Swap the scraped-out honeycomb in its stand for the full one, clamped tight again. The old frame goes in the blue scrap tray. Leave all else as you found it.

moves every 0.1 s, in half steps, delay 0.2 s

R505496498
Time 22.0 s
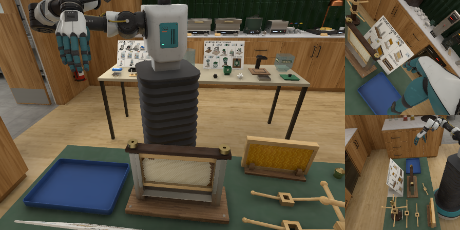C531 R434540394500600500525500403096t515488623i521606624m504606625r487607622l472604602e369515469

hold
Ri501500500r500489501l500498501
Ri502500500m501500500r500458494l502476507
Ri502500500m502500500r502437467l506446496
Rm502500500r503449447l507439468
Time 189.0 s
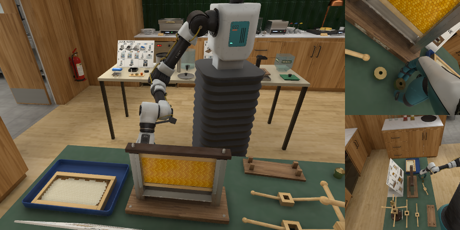C531 R474647397500600500488500401029t515524624i523568625m506568625r490540566l479539559e480592501

Ri500499500m500499500r500501500
Rt501509498i500497499m500498499r500500497l500501498
Rt501514496i499495498m500495498l500500497
Rr500500497l501500497
Ri499492498m500493498r500500497l501500498
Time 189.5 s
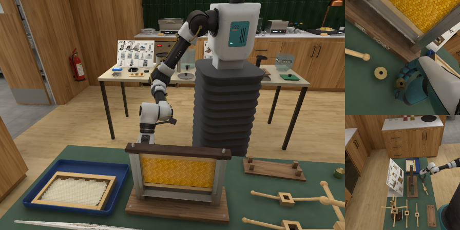C531 R474648397500600500488500401025t515526624i524566625m506567625r490540565l479539559e481592501

Rr500500497l501501498
Rr500500497l500500498
Rr500500497l500500498
hold
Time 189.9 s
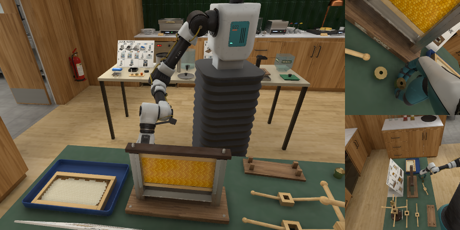C531 R474648397500600500488500401023t515528624i524566625m507566625r490540561l479540555e481592501

Rt501513497i499494499r500501497l500501498
hold
hold
R502496501
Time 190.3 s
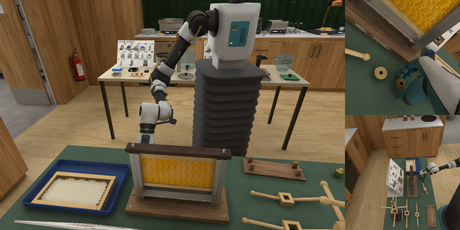C531 R474648397500600500488500401023t515527624i524566625m507566625r491540558l479540553e481592501

Ri499493498r499501499l500501499
hold
R502498501
Rr500502499
R502482501500498500500
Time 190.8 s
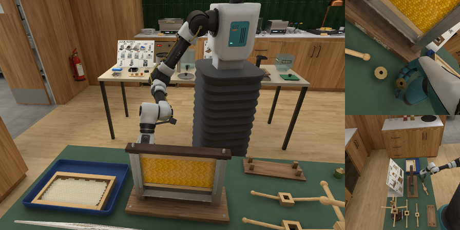C531 R474648397500600500488500401023t515528624i524566625m507566625r490541556l478541551e480592501

R501458498500496500500
R500430491500490500500
R499408481500480500500
R498394474500472500500
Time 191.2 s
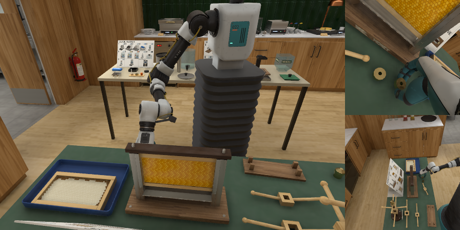C531 R474644397500600500490500401023t515527624i524566625m507566625r490543556l478541551e478590501

R498386470500470500500
R498384470501468498500
R498384470501468498500
R497386471500468500500
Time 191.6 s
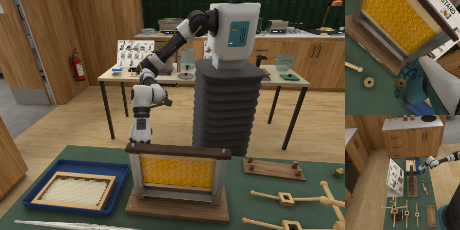C531 R473624392499600500507500400023t515527624i524566625m507566625r490543556l478541551e464576496

R500384470500468500500
R496388469500468500500
R495392461500466500500
R495412454500464500500
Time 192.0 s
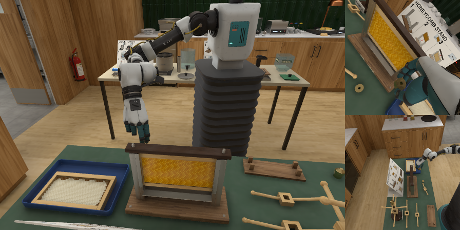C531 R472601386500600500530500404023t515527624i524566625m507566625r490543556l478541551e455559488

R496444444501462498500
R495474436500462500500
R496494430500464500500
R499506438499468502500
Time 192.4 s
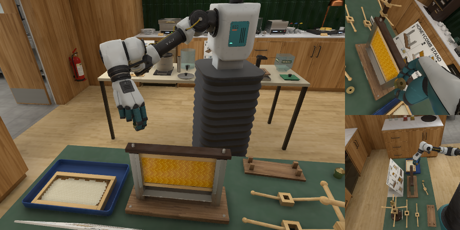C531 R470584376500600500553500415023t515527624i524566625m507566625r490543556l478541551e464563470

R500512453499474502500
R499508472499484502500
R500502491
R501498503499498502500
